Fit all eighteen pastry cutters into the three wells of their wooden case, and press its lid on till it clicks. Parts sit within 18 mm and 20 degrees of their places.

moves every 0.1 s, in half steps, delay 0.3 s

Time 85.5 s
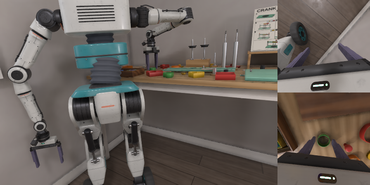C515 R525540567500600500583501556073e578454518 L351662451500600500402500480128e345519446

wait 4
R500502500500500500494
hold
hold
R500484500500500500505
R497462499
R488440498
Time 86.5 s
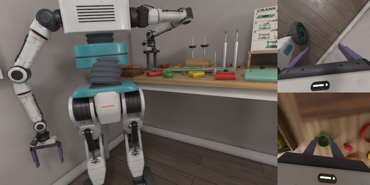C515 R525540567500600500583501556055e578454518 L351662451500600500402500480128e345519446

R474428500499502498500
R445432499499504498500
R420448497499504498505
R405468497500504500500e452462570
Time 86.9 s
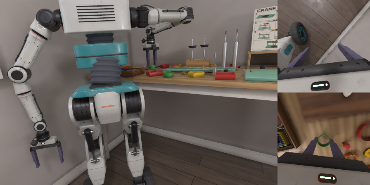C515 R524532567499600500583501556055e578453517 L351662451500600500402500480128e345519446

R398484495e443460572
R396492496501504502500e435462571
R394498497501506502500
R394500497
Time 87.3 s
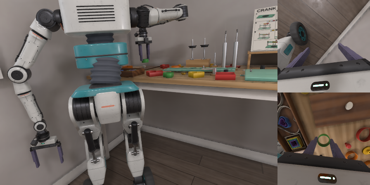C515 R508521567501600500585499553055e571446528 L351662451500600500402500480128e345519446

R396500496499504503500
R396500496499504503500
R397500498501504502500
R397500498501504502500e404486541
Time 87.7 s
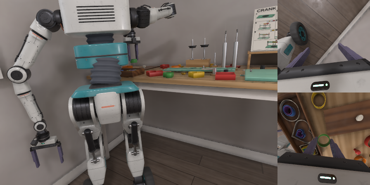C515 R485520566501600500586499551055e555439544 L351661451500600500402500480128e345519446

R396500496501504502500
R399502497501504502500
R403508497501504502500
R417514498
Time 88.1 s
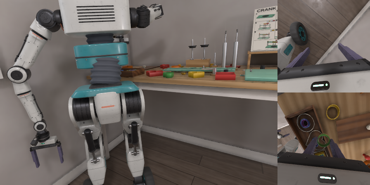C515 R462520565501600500588500548055e534436555 L351661451500600500402500480128e345519446

R434518498501502502500
R456522499501502502500
R478524499
R492518501
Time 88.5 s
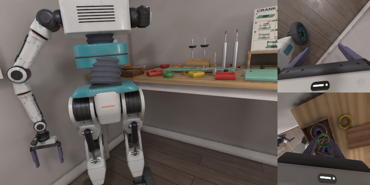C515 R441522564501600499589499545055e513437560 L351662451500600500402500480128e345519446

R498508501
R500502500
hold
hold
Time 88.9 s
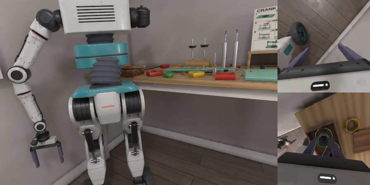C515 R435526564500600500590500544055e507440561 L351662451500600500402500480128e345519446

R501514502
R501528502
R500526500
R500518500
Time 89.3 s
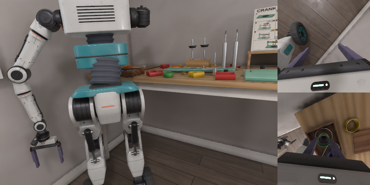C515 R435527564500600500590500545055e507440561 L351662451500600500402500480128e345519446

R500518500
R500520500
R500520500
R500518500
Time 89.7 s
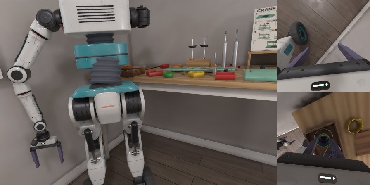C515 R435532564500600500590500545055e506442561 L351662451500600500402500480128e345519446

R500516500
R500512500
R500508500
hold
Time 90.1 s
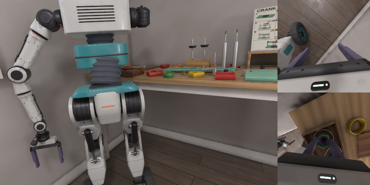C515 R435536564500600500590500545055e506445562 L351662451500600500402500480128e345519446

hold
R500502500500500500510
R500502500500500500508
hold
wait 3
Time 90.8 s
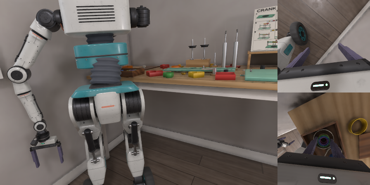C515 R435537564500600500589500545055e505446562 L351662451500600500402500480128e345519446

R500488500e499488498
R500470500e503478497
R507454510500500500520e516474496
R519442529498496501500e526474495
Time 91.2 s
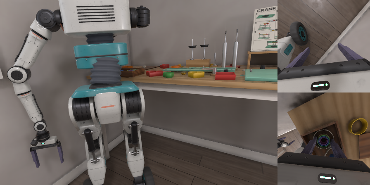C515 R435538564500600500589500545063e506446562 L351662451500600500402500480128e345519446

R536446554500494500500
R549466575500492500500
R556488585500490500500
R559500588500490500500
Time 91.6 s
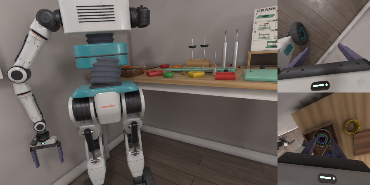C515 R436528567500600500589500546063e509440561 L351662450500600500402500480128e345519446

R553508580500492500500
R546516567502494499500
R534524549502494499500
R519526529
